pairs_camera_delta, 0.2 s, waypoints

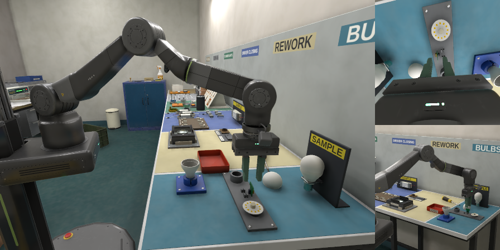R 180 142 550, 3 96 29, -100 2 2, 26. Camera 1169, -2 -96 -29

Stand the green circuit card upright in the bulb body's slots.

position x=+1 y=+20 z=+5 rotation rx=-0.2 ry=-0.7 rz=-0.4
